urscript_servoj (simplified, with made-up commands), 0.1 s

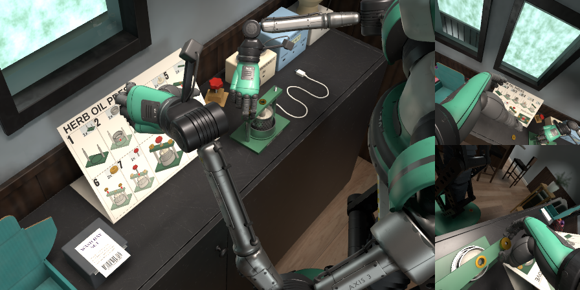R joints 13 59 -23 89 98 -79 -89, 375 -327 144, 0 1 -100, -6 100 1, 37, tips 15 21 124, 24 73 125, 6 73 125, -10 41 65, -22 39 59. L joints 47 29 -16 114 62 -82 70, 494 65 545, 1 -84 -55, -100 -5 6, 96, tips 15 12 123, 21 -106 124, 4 -106 125, -13 -107 122, -28 -104 102. Torso joints 441. Base. Camera 275 698 1150, 12 -65 -75, -98 -19 0
right: servoj([0.2286, 1.0347, -0.4071, 1.5463, 1.7125, -1.3811, -1.5595])
right: rq_move(157)
right: set_thumb([0.015, 0.021, 0.124])
right: set_index([0.024, 0.073, 0.125])
right: set_middle([0.006, 0.073, 0.125])
right: set_ring([-0.010, 0.041, 0.065])
right: set_little([-0.022, 0.039, 0.059])
left: servoj([0.8204, 0.5032, -0.2714, 1.9853, 1.0860, -1.4283, 1.2138])
left: rq_move(0)
left: set_thumb([0.015, 0.012, 0.123])
left: set_index([0.021, -0.106, 0.124])
left: set_middle([0.004, -0.106, 0.125])
left: set_ring([-0.013, -0.107, 0.122])
left: set_little([-0.028, -0.104, 0.102])
set_torso([0.441])
set_base([0.000, 0.000, 0.0000])

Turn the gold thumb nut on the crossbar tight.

right: servoj([0.4414, 0.9301, -0.5470, 1.4073, 1.6266, -1.6713, -1.8860])
right: rq_move(181)
right: set_thumb([0.015, 0.025, 0.124])
right: set_index([0.023, 0.068, 0.125])
right: set_middle([0.006, 0.068, 0.125])
right: set_ring([-0.010, 0.041, 0.066])
right: set_little([-0.021, 0.039, 0.059])
left: servoj([0.8195, 0.5036, -0.2705, 1.9877, 1.0870, -1.4288, 1.2146])
